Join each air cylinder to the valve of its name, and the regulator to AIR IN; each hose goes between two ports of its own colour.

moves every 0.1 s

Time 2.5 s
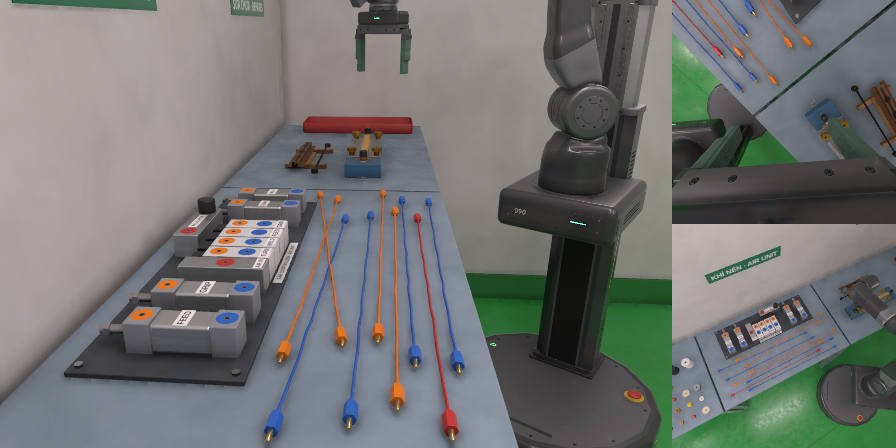C521 R525525580500600500422500563110e611439561

R501499499
B501502497
B504507490
B509515481
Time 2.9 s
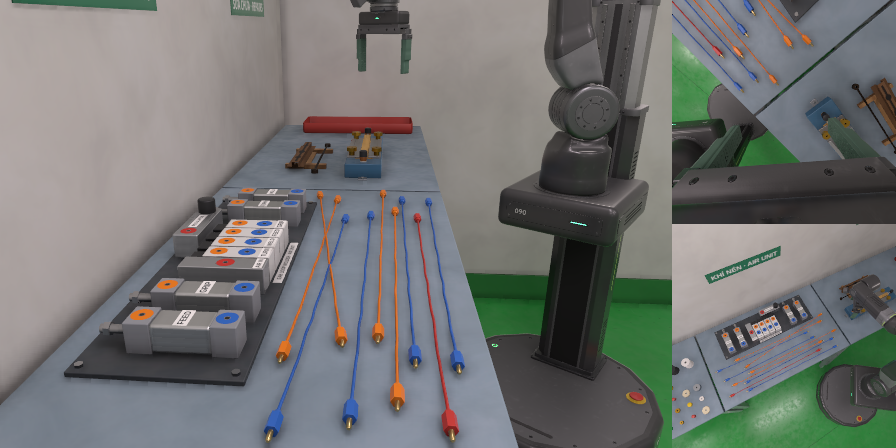C521 R526525580500600500424500565110e611439560

B514523471
B518529461
B521535453
R500500500 B525541445
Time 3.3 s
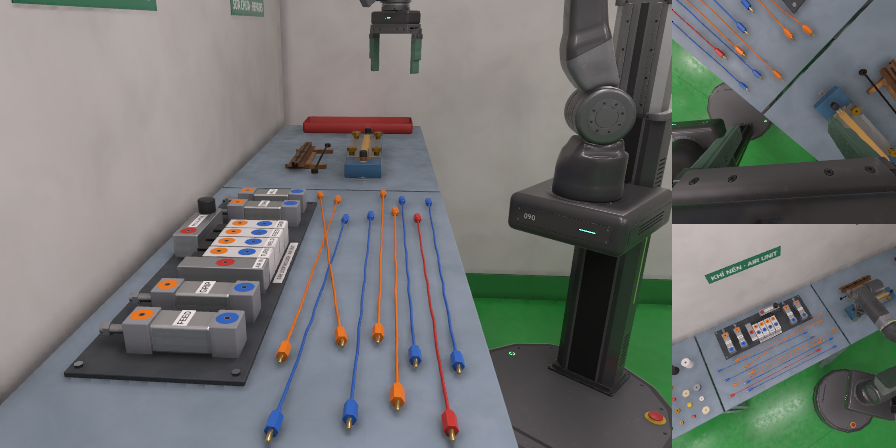C521 R533525580500600500432500574110e615439550

B529545438
B532549433
B534553429
B536555425
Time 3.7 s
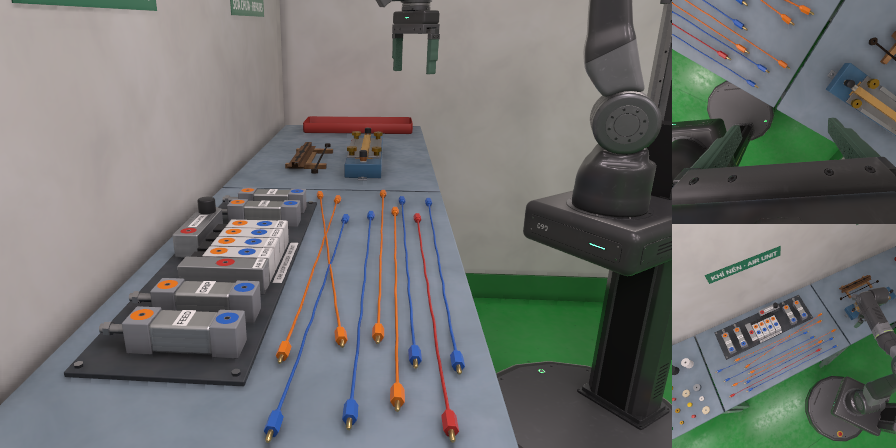C521 R545525577500600500450500586110e618439532

B537556422
B538557421
B538557421
B537556422
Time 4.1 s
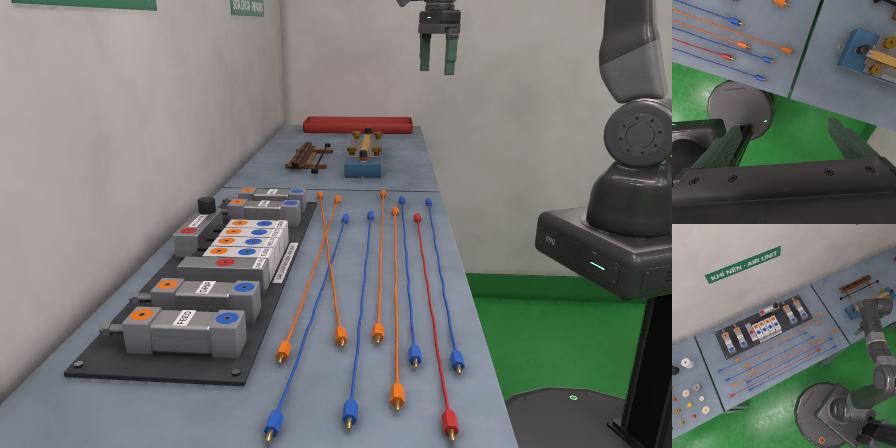C521 R557525572500600500472500596110e617439510

B535554425
B533552429
B531548434
B528544440
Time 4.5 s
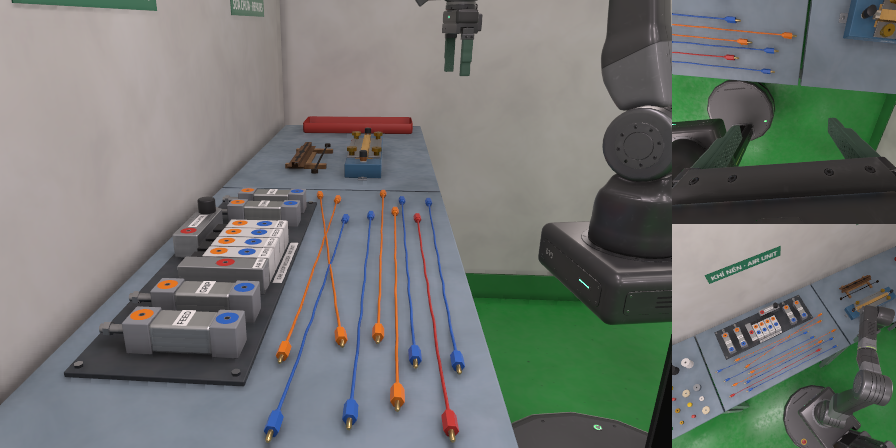C521 R565525566500600500491500600110e612439491

B524539448
B520533455
B517527464
B512520473
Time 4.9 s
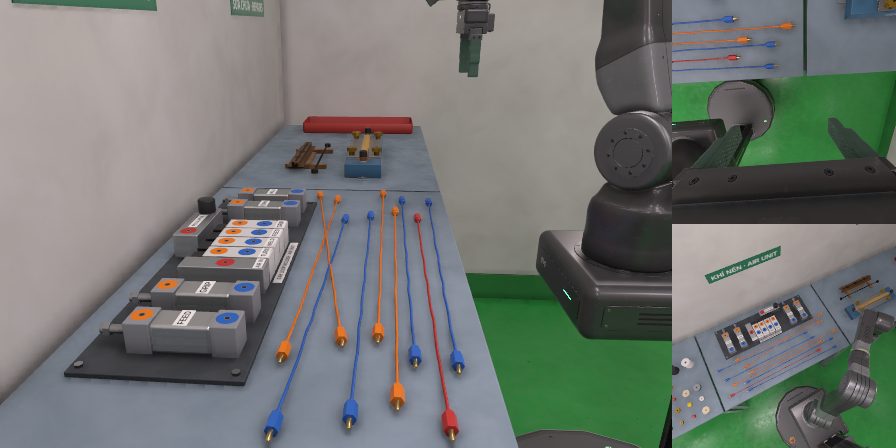C521 R570525560500600500506500600110e606439480

B508513482
B503506492
hold
R501500500
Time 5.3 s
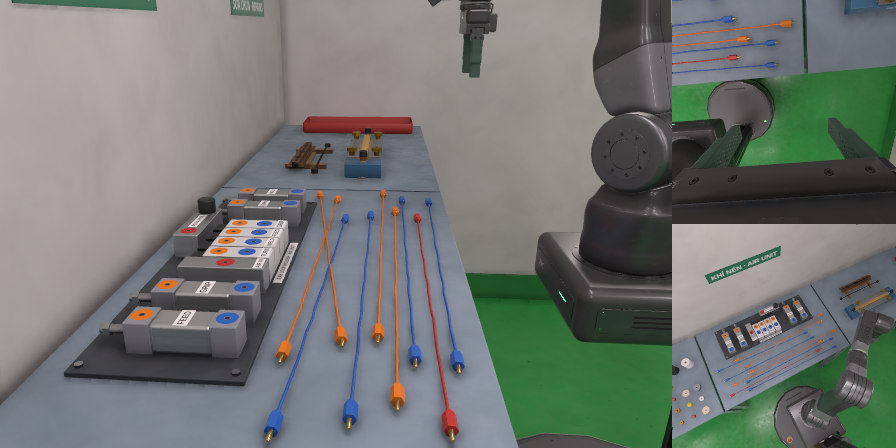C521 R572525559500600500508500600110e604439477

hold
hold
R495503498502496498460
R488507498503492496460
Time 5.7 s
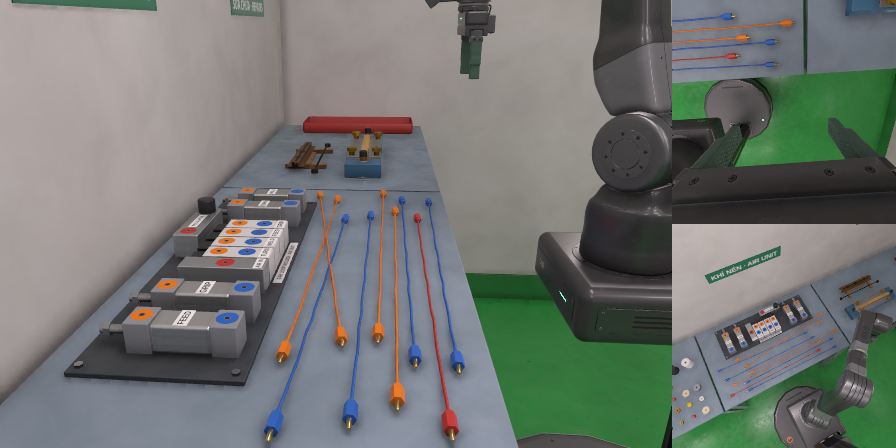C521 R571526559501600501506499600110e604439477

R480513498505489495460
R475517497506486494460
R473518497507485493460
R472518497507485493460
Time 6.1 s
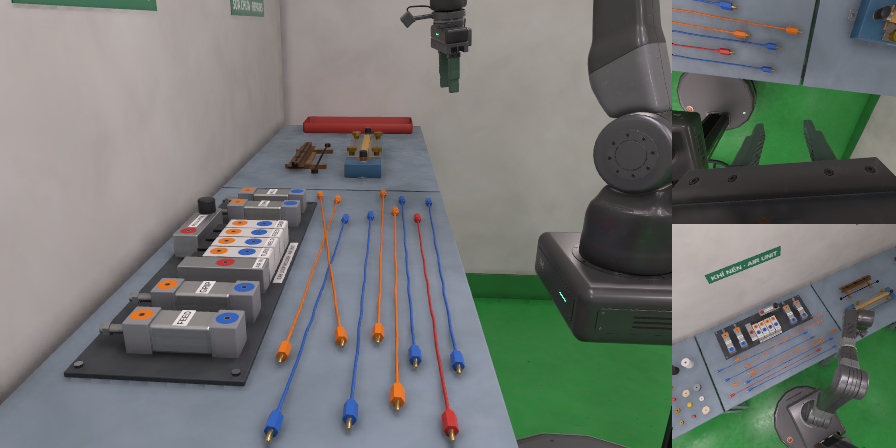C521 R559534558511599512483490598038e598440478

R472518497507484493475
R472518497507484493500
R472517497507485493500
R472516498506485493500
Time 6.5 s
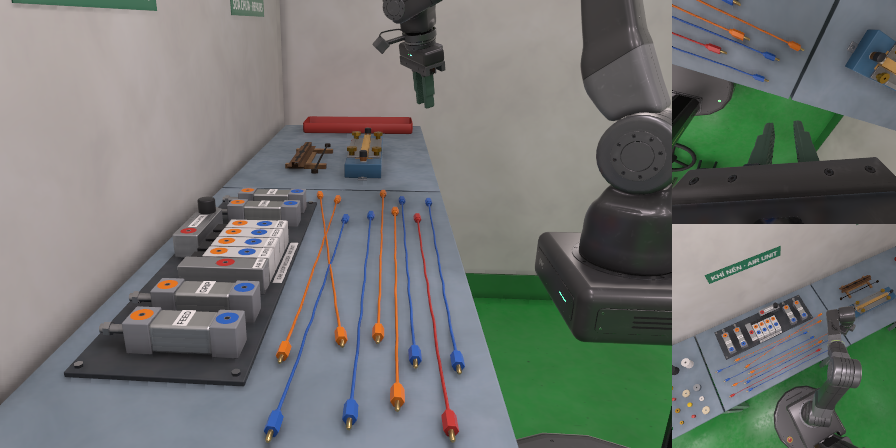C521 R546542558517595525458484589023e589442480

R472515498506485493500
R471514498507485494500
R470512497507485494500
R470510497507485493500
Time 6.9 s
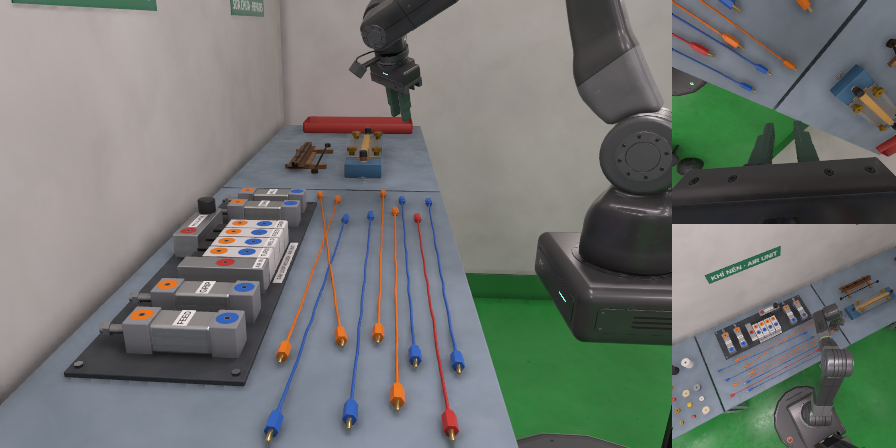C521 R533548557520590539437481575023e579446481

R469508497507484493500
R468507497506484493500
R467505497506485493500
R467503497507485494500
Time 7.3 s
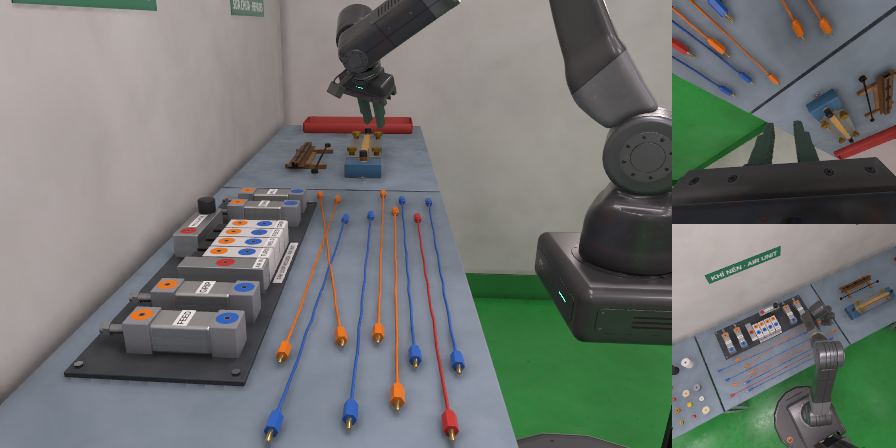C521 R518551556519583552419483556023e569450481

R467501497507484494500
R467500497507484493500
R466499497507485493500
R465499497506485493500
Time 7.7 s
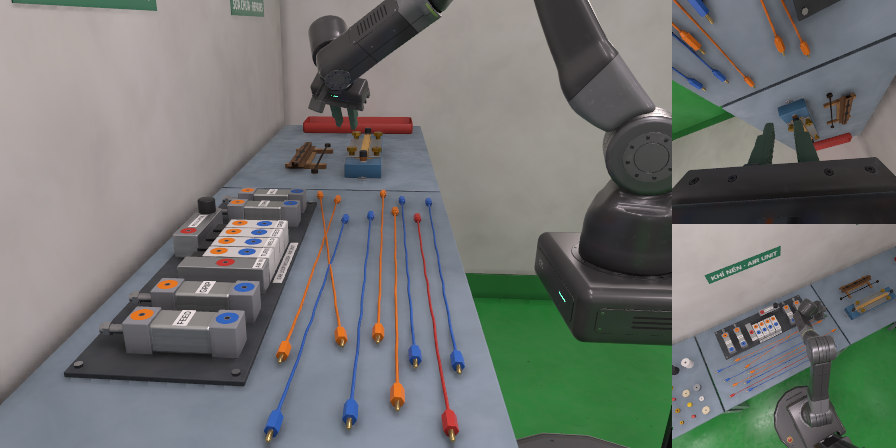C521 R502551555514575564407488534023e561455480

R466500497506485494500
R469501497507484494500
R476506498507484493500
R483512498506485493500
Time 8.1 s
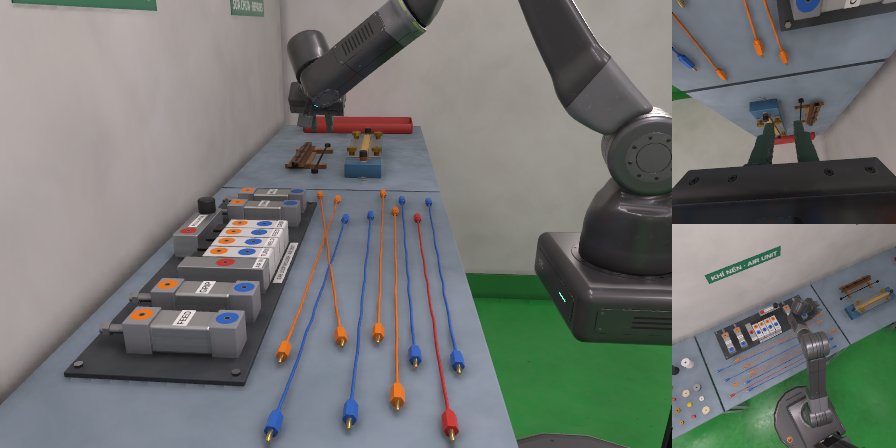C521 R490554554505568574401496510023e553460479

R491512499505489495500
R498509500504493497500
R501504500502496499500
hold
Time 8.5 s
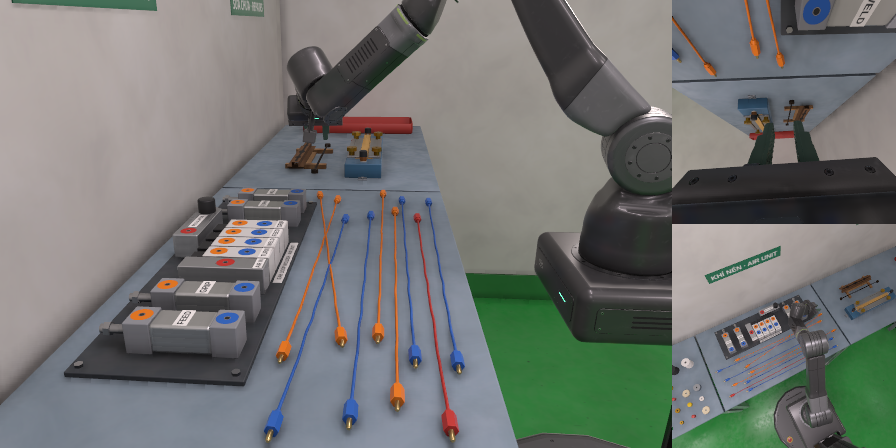C521 R488557554501564577400501500023e551462480

hold
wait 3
R502499499
R502498499
hold
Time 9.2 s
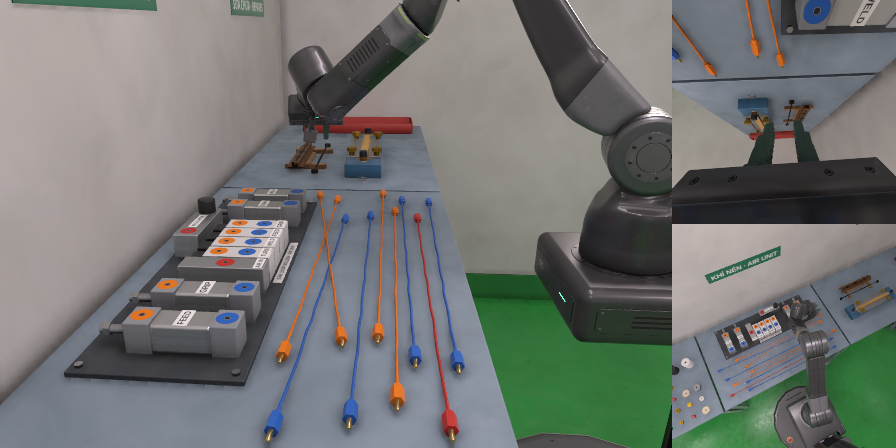C521 R488557554500564577400500500023e551461480

hold
hold
R501501499
R501507499e500508500
R501514500e500516500
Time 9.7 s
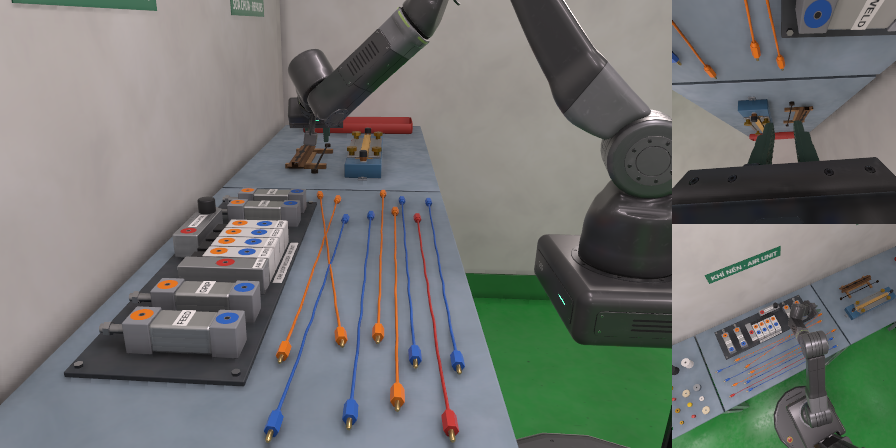C521 R488560554500564577400500500023e551463480

R501520500e500521500
R501524499e498523501
R501525499e497523501
R501521499e499521501
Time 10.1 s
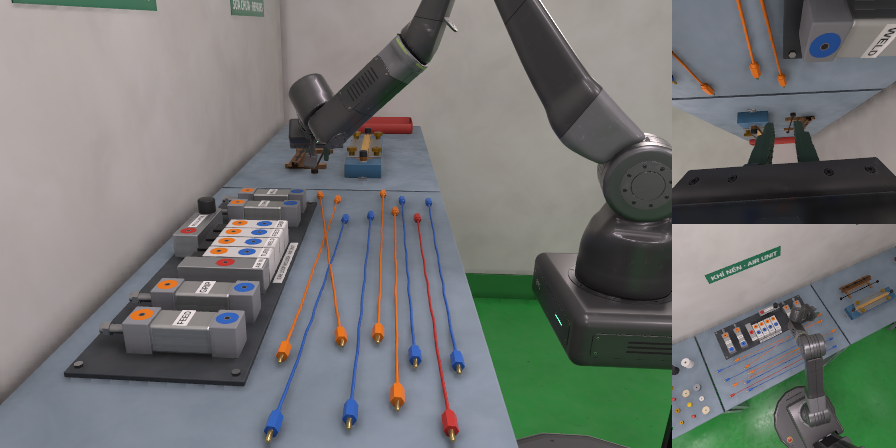C521 R488570554500564577400500500023e551472480

R501519499e500520500
R501519499e500520500
R500518500e500520500
R500518500e500520500
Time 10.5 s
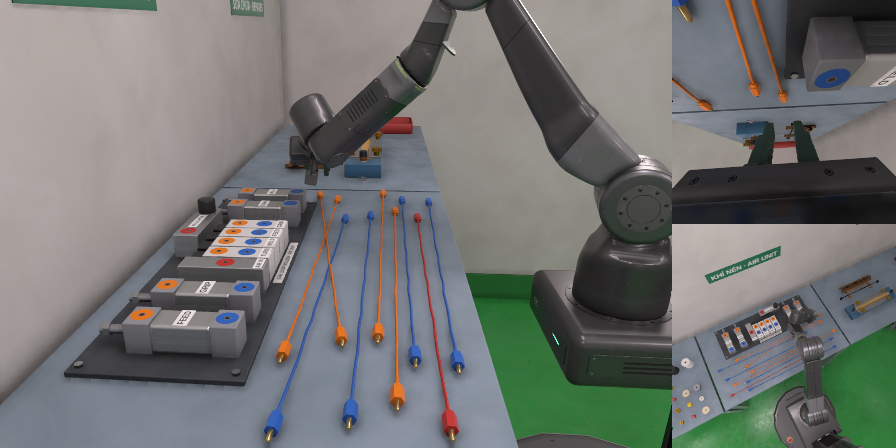C521 R488579554500564577400500500023e551481480

R501518499e500520500
R501516499e502518499
R501509499e503514499
R501502500
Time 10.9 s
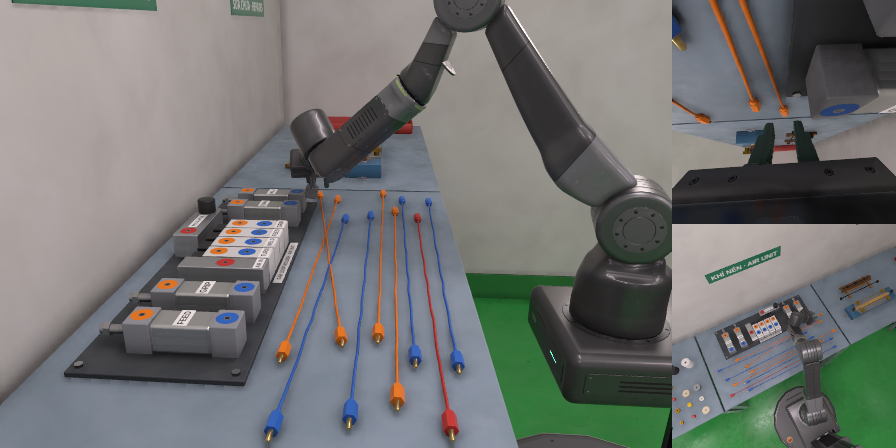C521 R488585554500564577400500500023e551489480

hold
hold
hold
R501500499
R501501502
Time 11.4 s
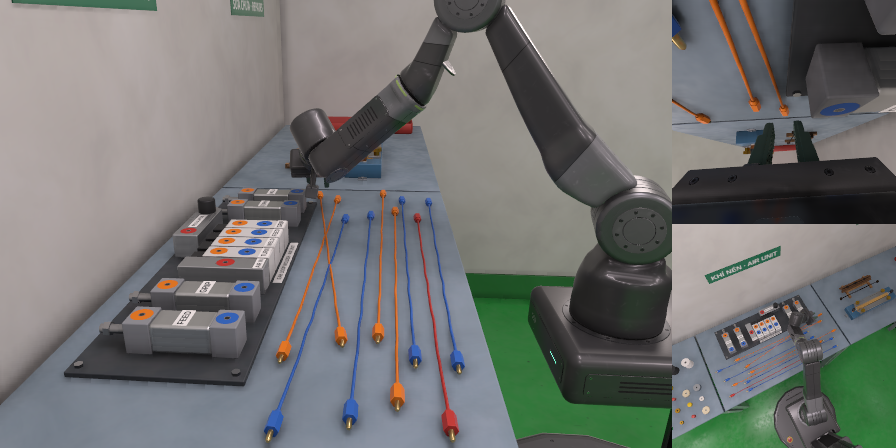C521 R488585554500564577400500500023e551489480

R501505509
R501509516
R500513522
R500515523
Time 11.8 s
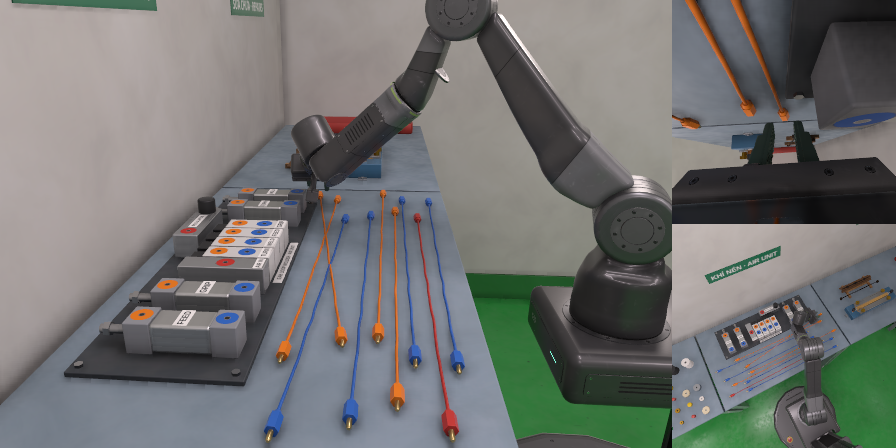C521 R488590562500564577400500500023e549492484

R501514517499499500500
R501511511
R501508506
R501507503
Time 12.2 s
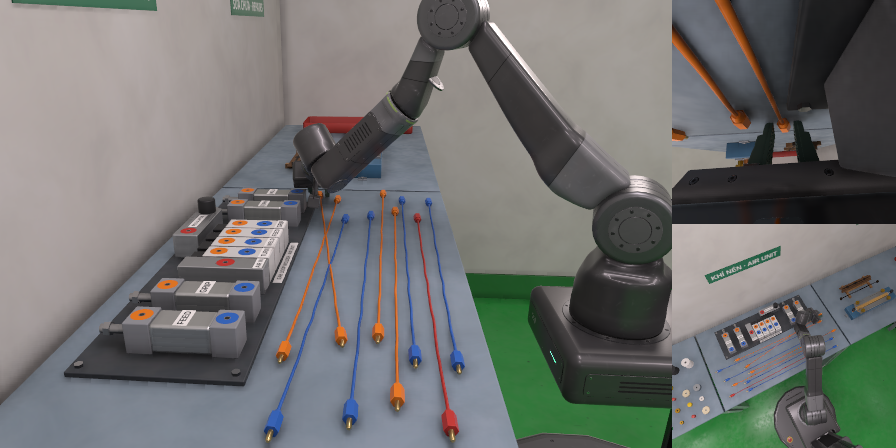C521 R488595567500565576400501499023e547496489

hold
hold
R501499499500500501476
hold
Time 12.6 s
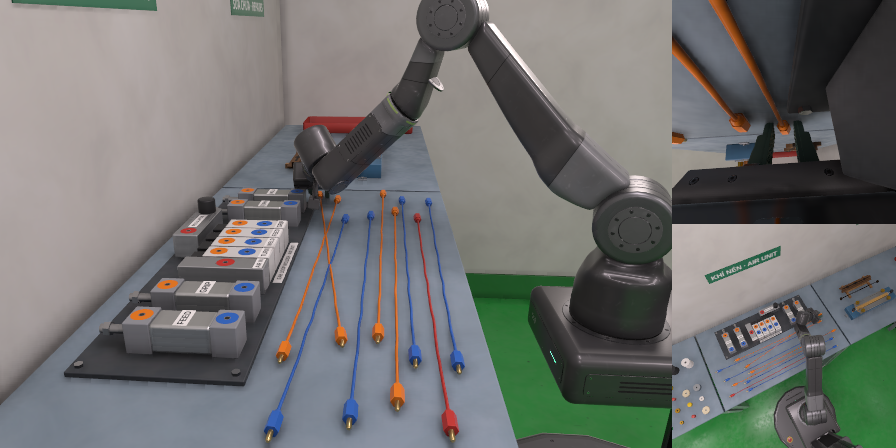C521 R488595567499565576400500499023e547496489

hold
hold
hold
hold
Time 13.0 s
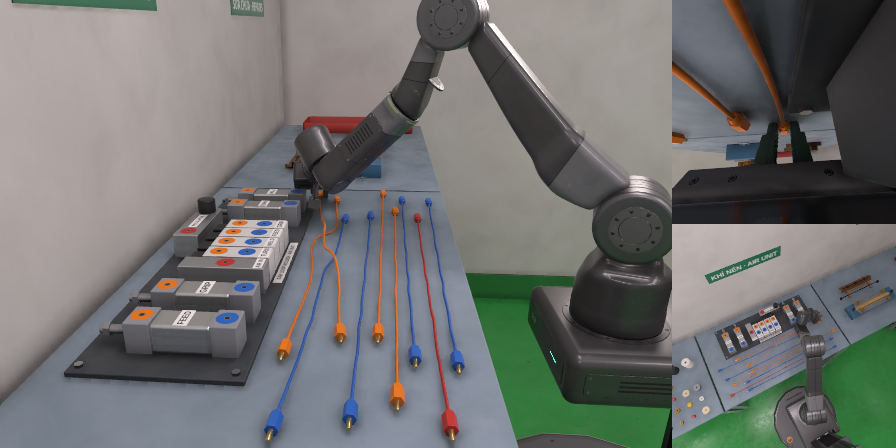C521 R488595567499565576400500499014e547496489

hold
hold
hold
hold
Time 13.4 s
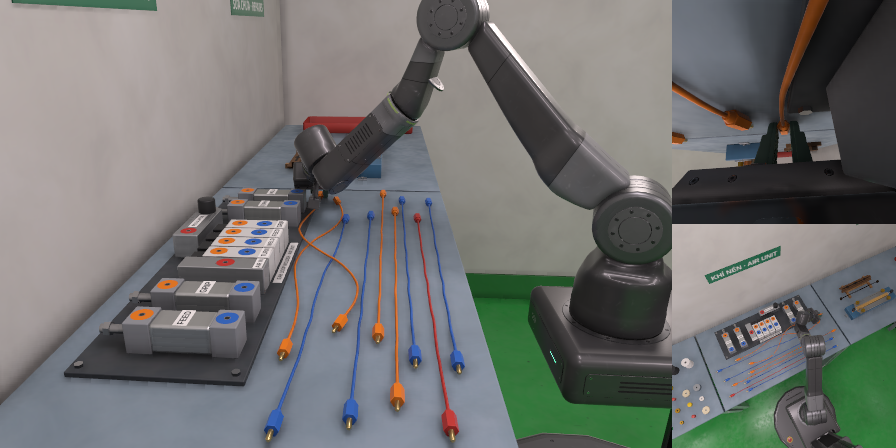C521 R488595567499565576400500499014e547496489

hold
R500491496499501500500
R500482493497501501500
R499473487493502502500
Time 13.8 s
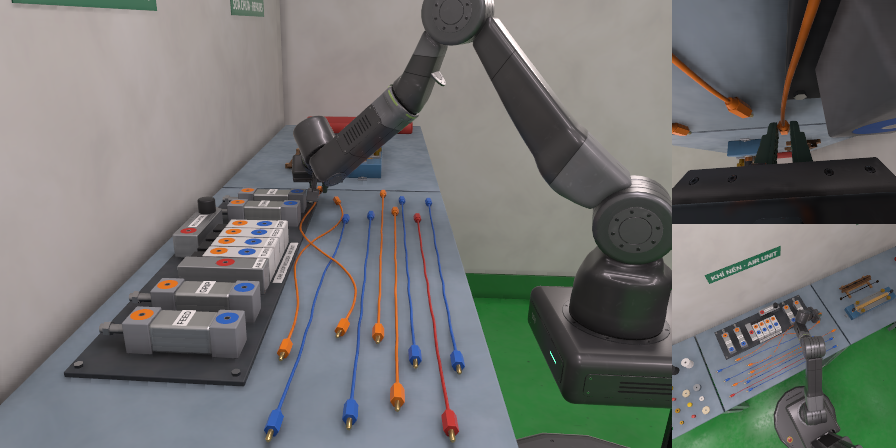C521 R488592565500566575400499500014e549494487

R497468482490503502500
R494468476487504503500
R492472472485504504500
R490475470483504505500
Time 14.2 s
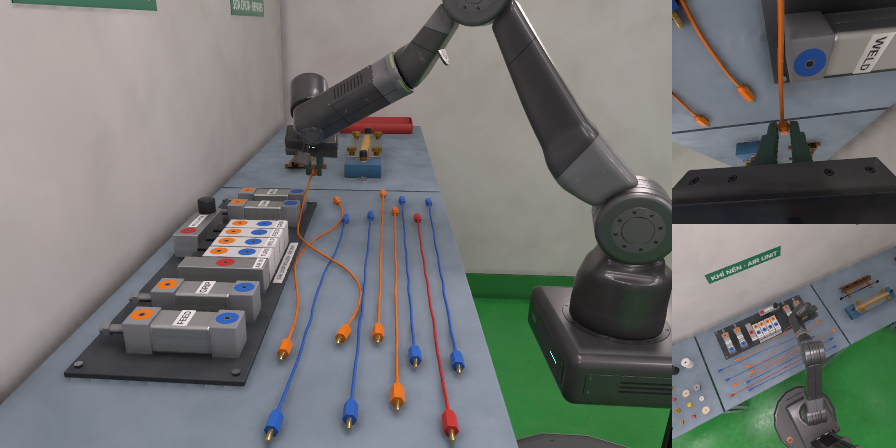C521 R485577554499581558400494507014e555487481

R489477469482505505500
R488480467482505504500
R487483464482504504500
R487487462482505505500
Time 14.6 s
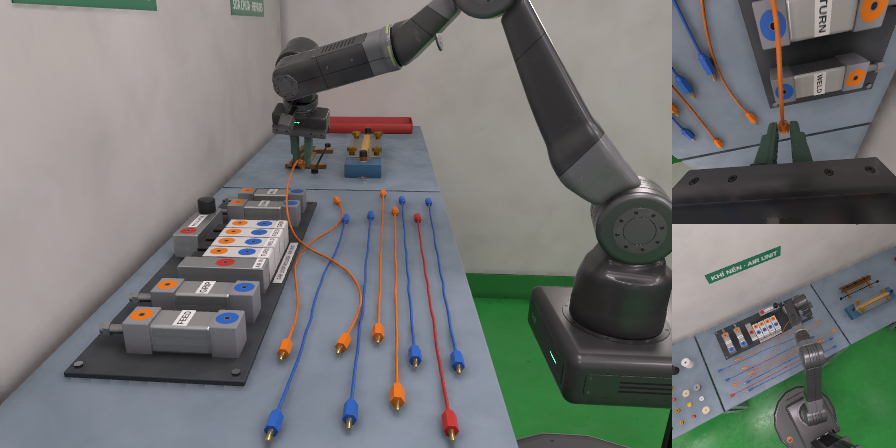C521 R479569539496594534402490516014e557484477

R486490461482505505500
R485494460482505505500
R484497458482505505500
R484498457482504505500
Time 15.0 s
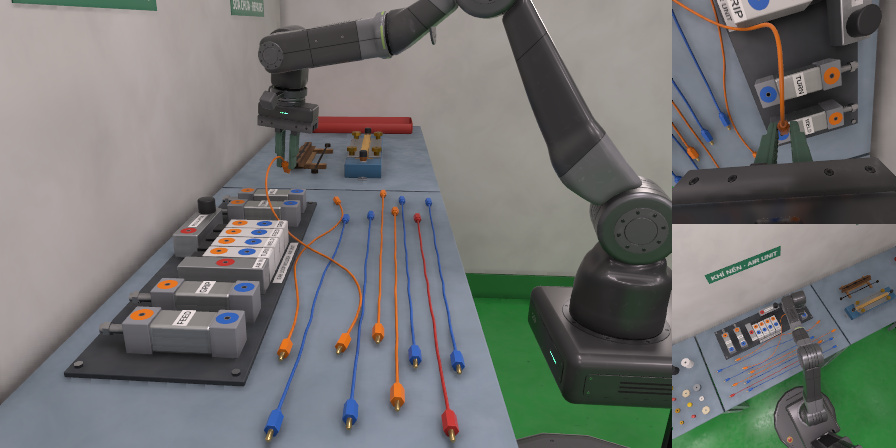C521 R472567521491599508404489526014e557484475

R484498457482504505500
R484498457482505504500
R484498457482505504500
R483498457482505505500
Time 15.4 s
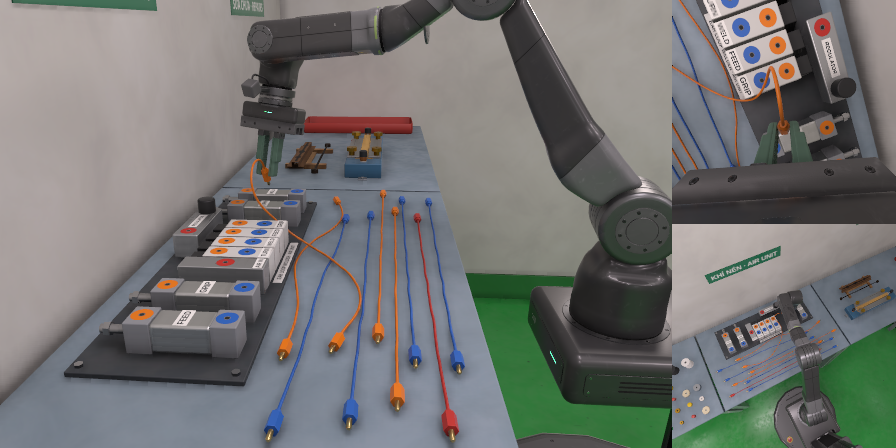C521 R464566502484597482407491535014e555485474

R484498458482505505500
R484497458482505505500
R484498459482505505500
R486504465482505505500
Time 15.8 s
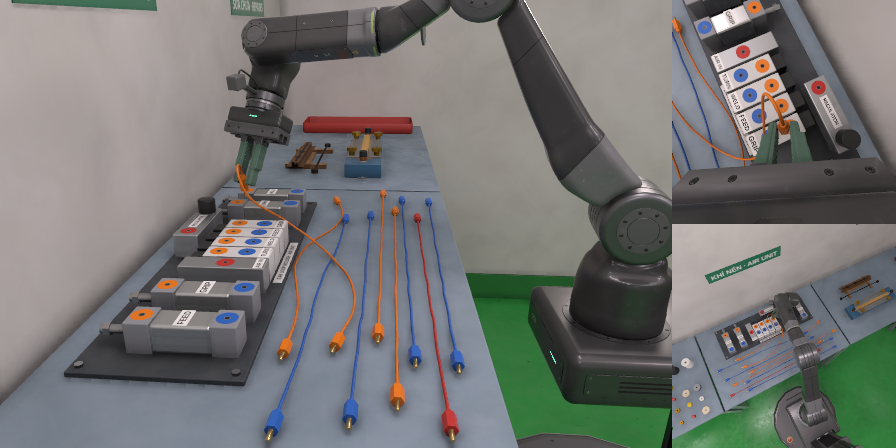C521 R457565485476589461410495543014e554486472

R489511472482505505500
R493518482485504504500
R496522490489504503500
R499519496
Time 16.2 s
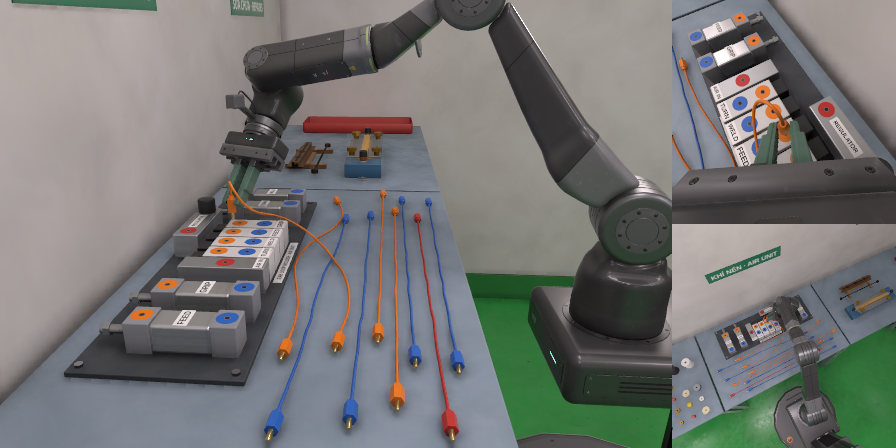C521 R453572476468577444413500549014e551488475

R501513499
R501506500500500500500
hold
hold
hold
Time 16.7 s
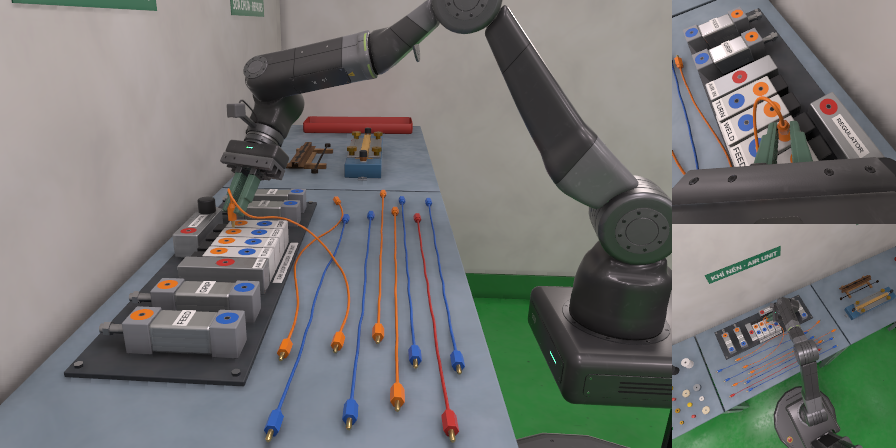C521 R453576476468576443413500550014e550490475

R501503499
R500506498
R500508498
R501507500
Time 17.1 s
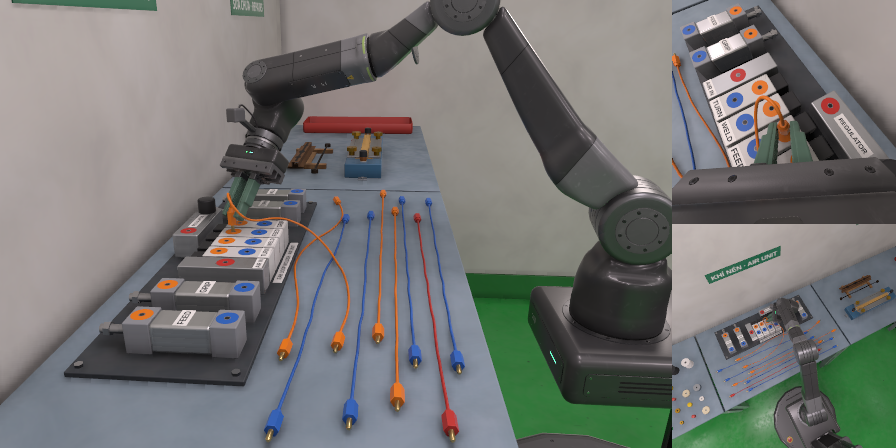C521 R453578476468576443413500550014e549490475

R501504500
hold
R501503499
hold
R501504499
R501508499
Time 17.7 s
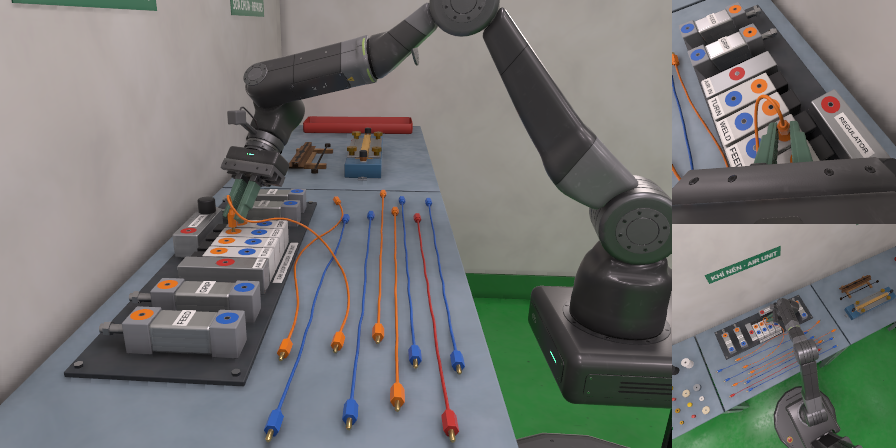C521 R453579476467575443413500550014e549491476

R501512499502500499500
R501516499
R501518498502500498500
R500521498503500497500
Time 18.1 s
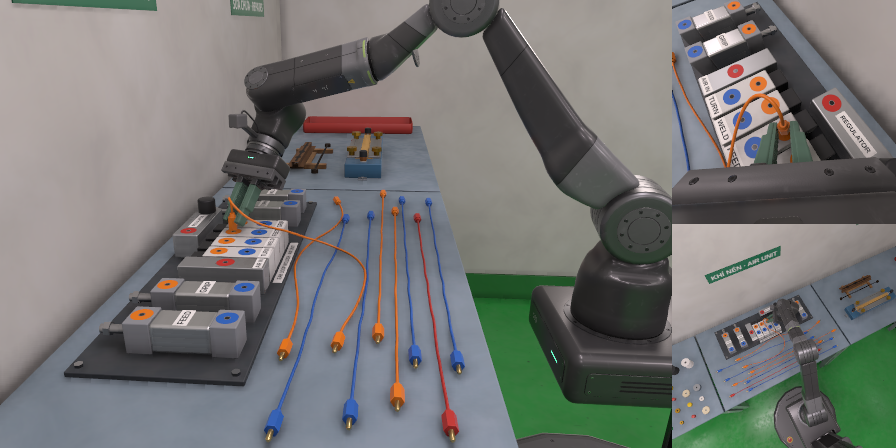C521 R453580476467575444413499550014e548491476

R500523498
R500522498
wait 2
R501516499
R501510499502500498500
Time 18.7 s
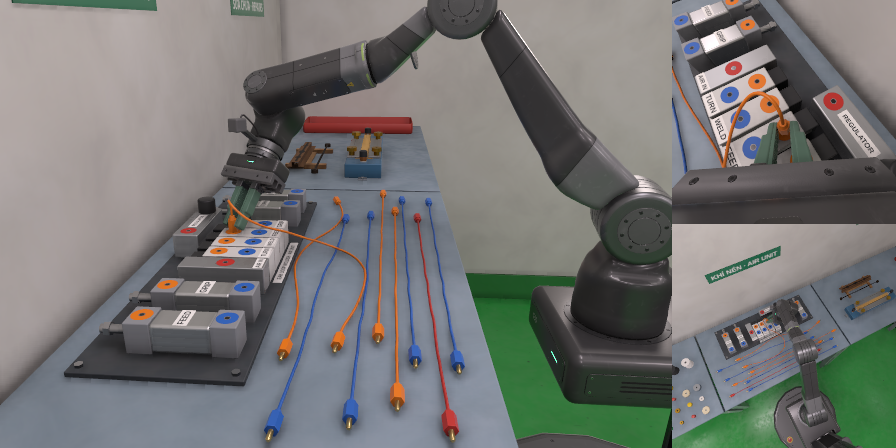C521 R453582476467576444413499550014e547492476

R501504499501500498500
R501499500500500499500
R501496500499500500500
R501495500
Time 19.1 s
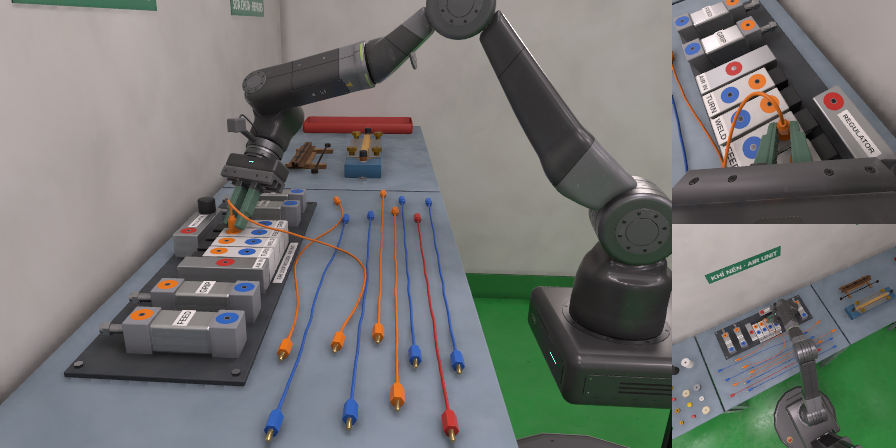C521 R453582476468576443413500550014e548492476

hold
hold
R501495500500500501510
hold
hold
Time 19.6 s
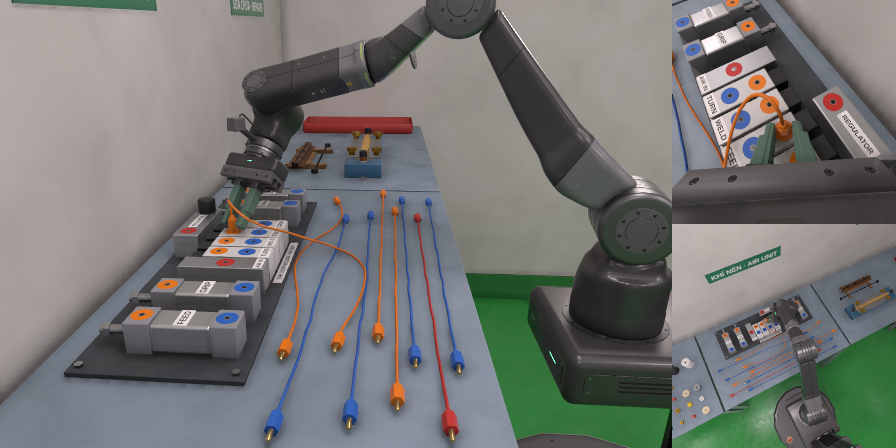C521 R453581476467576443413499550024e548491476

R502496500
R502498501
R503492503
R505482506499502498500
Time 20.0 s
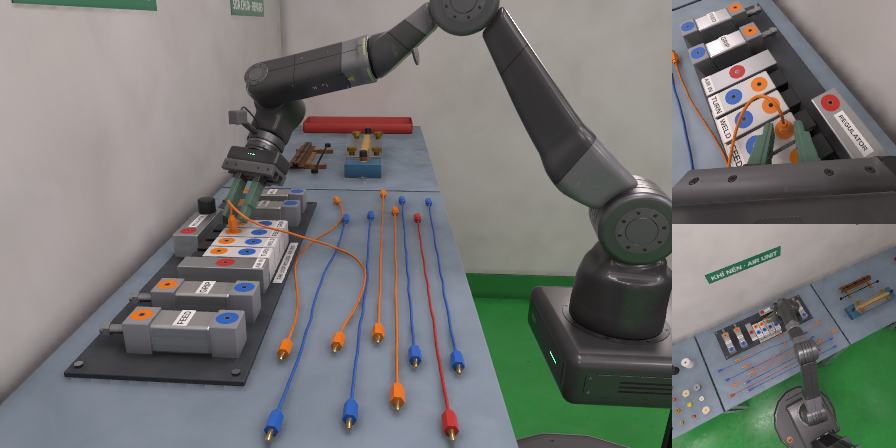C521 R454578477467576443413500550024e549490476

R506473508498505495500
R506468508497508492500
R505467507496511490500
R504469505496512488500
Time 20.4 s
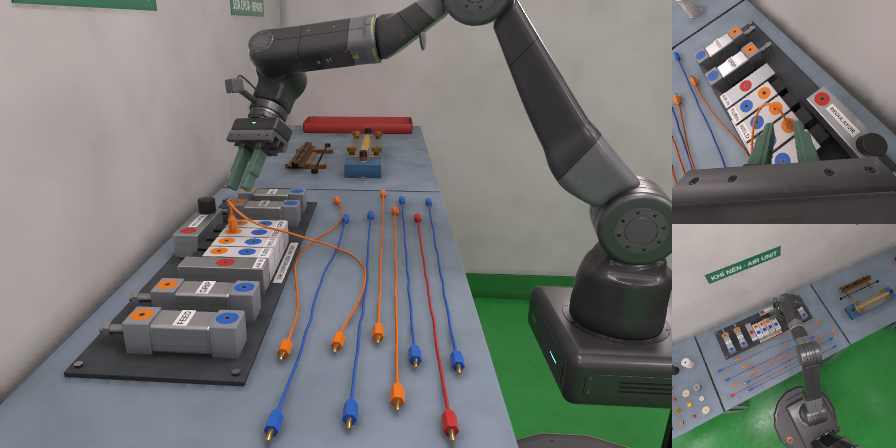C521 R456566480469577444420512559024e553487476

R504469503495513487500
R504471500495513487500
R505474498495513487500
R507478495495513488500
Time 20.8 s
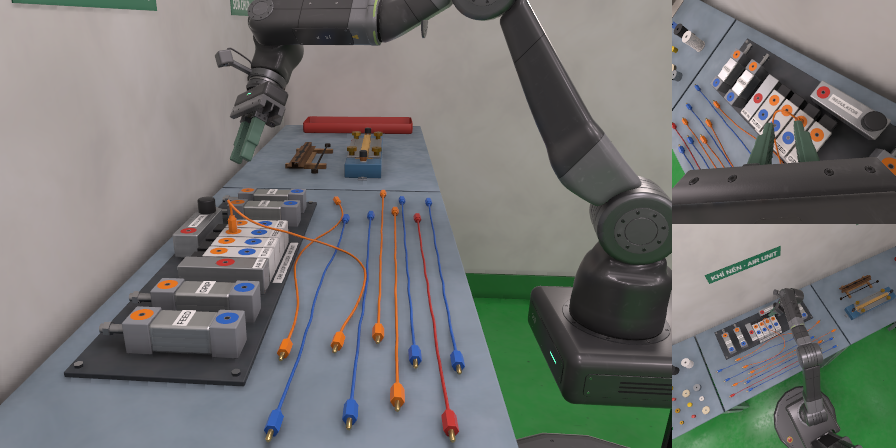C521 R457553481473578444438531572024e556485475

R509482491495513488500
R511487487495513487500
R513491483495513487500
R515495479496513488500
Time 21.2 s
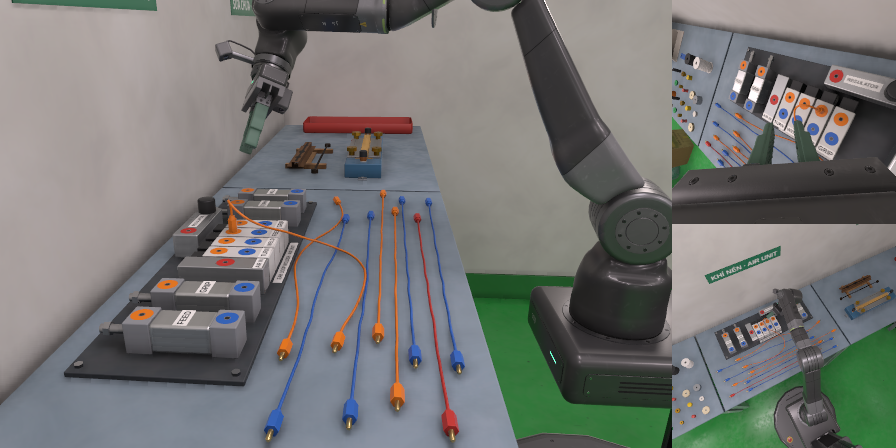C521 R463547474478579443465548580024e560482472

R517498476496512488500
R518500475495512487500
R518501475495513487500
R518501475495513487500
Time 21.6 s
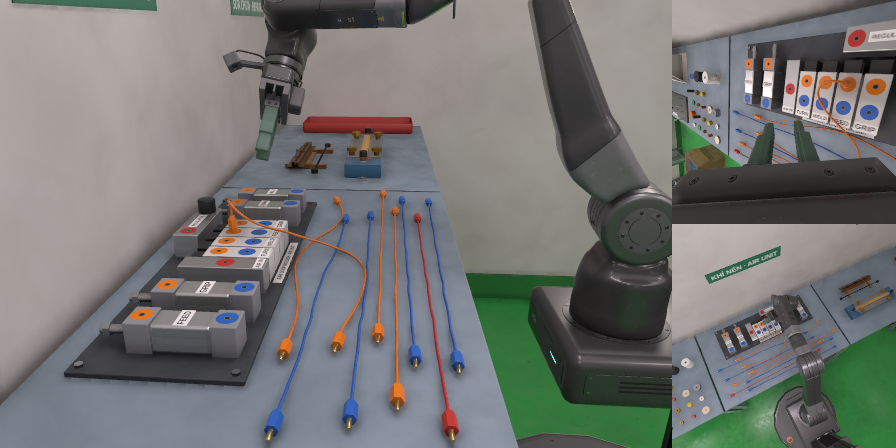C521 R470548463482579442491558581024e566478468

R519501474495513488500
R518501474495513488500
R518500474495513487500
R518501474496513487500
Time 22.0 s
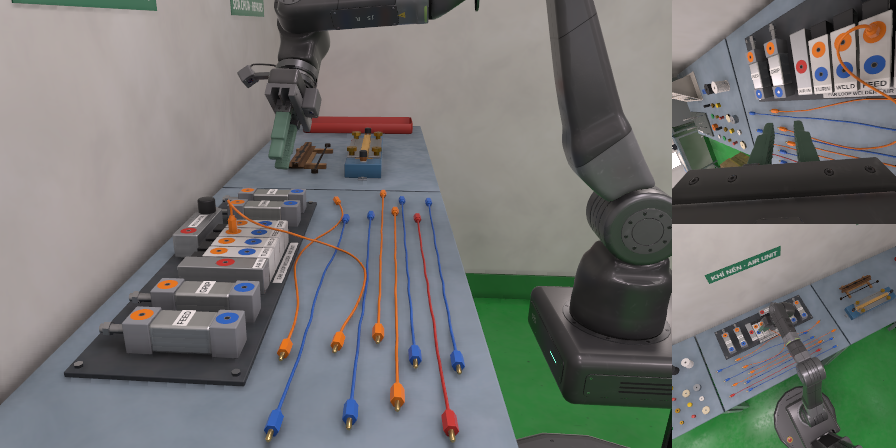C521 R478548452485578439519563575024e572474463

R518501474496513488500
R518501475495512488500
R518500475495512487500
R517500475495513487500
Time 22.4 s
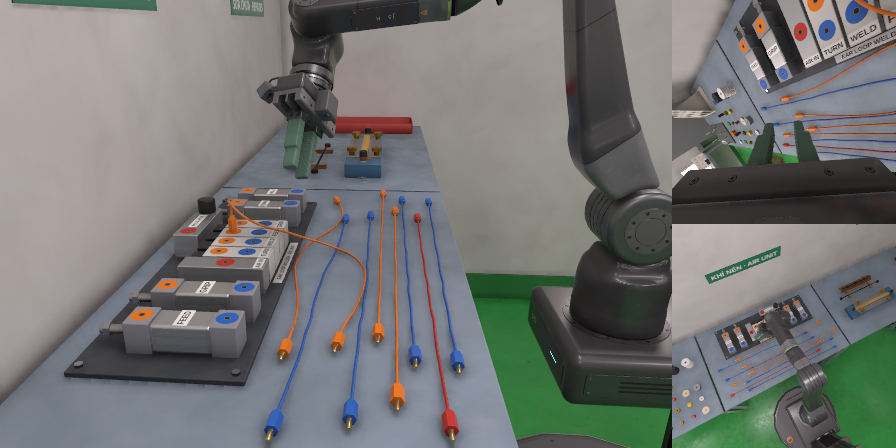C521 R485549441488576436545561565024e578471460

R518501475495513488500
R517503476495513488500
R516505477495513487500
R515508480495513487500
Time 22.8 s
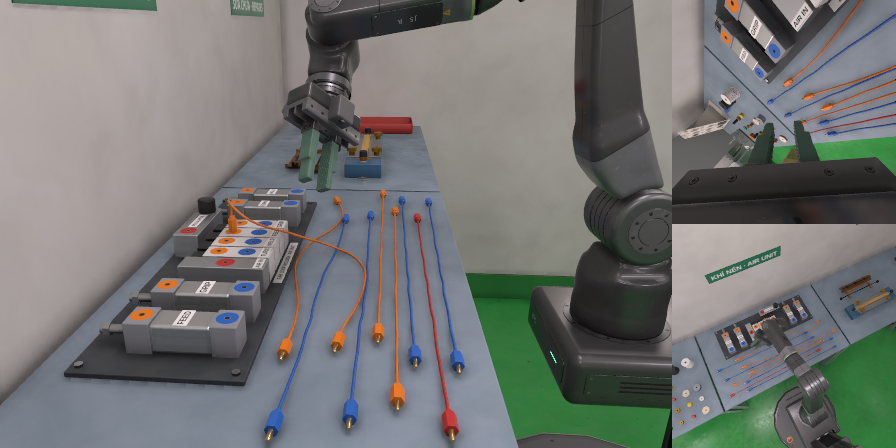C521 R492551430489574433569554548024e583469457

R514511483495513488500
R512514485495513488500
R510516486495513487500
R509519488495513487500
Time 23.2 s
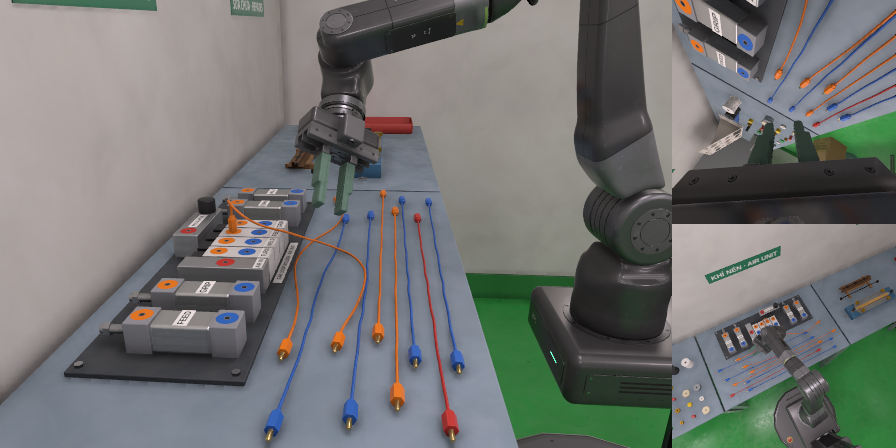C521 R497558423489571430586542529024e585469456

R509523491496513488500
R508525493496512488500
R507526494495512487500
R506528495495513487500
